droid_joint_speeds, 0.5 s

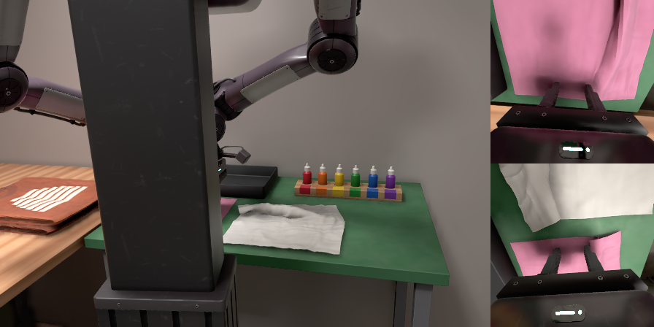R joints 38 7 -85 66 -59 -44 53, 340 31 15, 0 0 -100, -99 16 0, 45. L joints 3 27 -24 80 -56 -58 -22, 377 224 14, 0 0 -100, -99 16 0, 50. Torso joints 932. Base. Camera -594 -161 416, 95 11 -29, 10 -99 -4

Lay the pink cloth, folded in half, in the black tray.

[0.00, -0.01, 0.00, -0.04, 0.01, 0.03, -0.03, 0.68, 0.01, 0.00, -0.02, -0.02, 0.02, 0.01, -0.02, 0.64, -0.001, 0.000, 0.000, 0.000]
